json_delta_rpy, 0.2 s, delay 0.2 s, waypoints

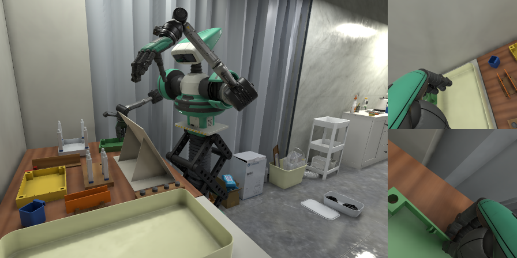R 276 -460 33, 7 22 -97, -28 -93 -23, 0, tips 16 39 124, 21 52 125, 2 49 124, -12 46 121, -28 49 109. L 500 239 461, 1 0 -100, -100 0 -1, 96, tips 15 12 123, 21 -106 124, 4 -106 125, -13 -107 122, -28 -104 102. Base. Camera 910 845 479, -70 -67 -25, -70 71 4

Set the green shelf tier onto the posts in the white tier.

{"right": {"position": {"x": 0.6, "y": -0.1, "z": 33.9}, "rotation": {"roll": 0.4, "pitch": -0.3, "yaw": -0.1}, "grip": 0.01, "thumb": {"thumb_x": 3.4, "thumb_y": 38.9, "thumb_z": -23.0}, "index": {"index_x": -2.3, "index_y": -20.9, "index_z": -11.1}, "middle": {"middle_x": 2.2, "middle_y": -8.9, "middle_z": -4.9}, "ring": {"ring_x": 1.2, "ring_y": -3.8, "ring_z": -2.4}, "little": {"little_x": 0.2, "little_y": 0.9, "little_z": 0.0}}, "left": {"position": {"x": -0.6, "y": 0.1, "z": 0.1}, "rotation": {"roll": 0.1, "pitch": 0.3, "yaw": 0.0}}, "base": {"forward": -0.1, "left": -0.1, "turn_left": 0.0}}
